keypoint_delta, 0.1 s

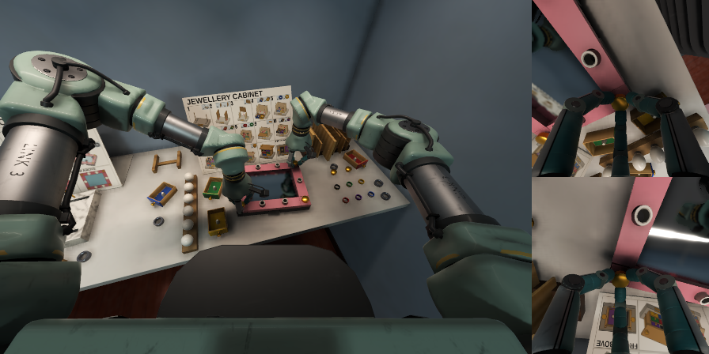R 120 520 511, 1 100 0, -99 0 12, 20, tips 0 -18 146, 15 9 146, -15 9 146. L -84 520 313, 1 100 0, 10 0 -99, 20, tips 0 18 146, 16 -9 146, -16 -8 146. Base. Head 0 50. Camera 1378, 0 77 64, 100 0 0

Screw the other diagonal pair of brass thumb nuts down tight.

R500500500481499489519499509t500509496i489494494m511494494 L500499501484501516516501481t500490496i489507494m511506494 B500500500 E499500
